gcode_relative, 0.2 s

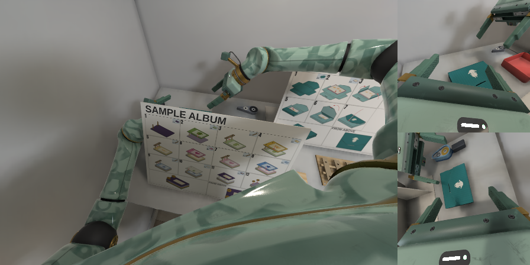R 527 -237 118, 25 61 -75, 82 -54 -16, 110. L 544 -92 98, 48 -85 -21, -87 -46 -16, 110. Base. Camera 137 -25 544, 50 -19 -85, -36 -93 0

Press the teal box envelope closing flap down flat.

T1 G91 G1 X3.4 Y9.0 Z-18.7 A3.9 B1.7 C1.0 S69.7
